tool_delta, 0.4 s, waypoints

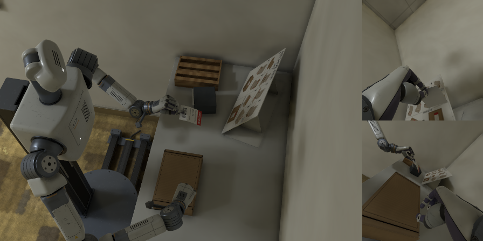R -33 1646 654, 11 95 29, 34 -31 89, 6, tips 15 31 125, 15 62 125, 6 44 74, -10 40 66, -21 39 59. L -44 1631 1054, 94 25 -21, -27 96 -2, 0, tips 15 -39 124, 17 -49 125, 6 -45 63, -10 -42 56, -22 -42 51. Camera 1793, -2 85 52, 100 3 0

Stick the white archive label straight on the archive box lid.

R500500500500500500499t500500500i500501500m500500500r500500500l501500500 L662509503502513495500t502489497i501506497m500501501r500500500l500500500
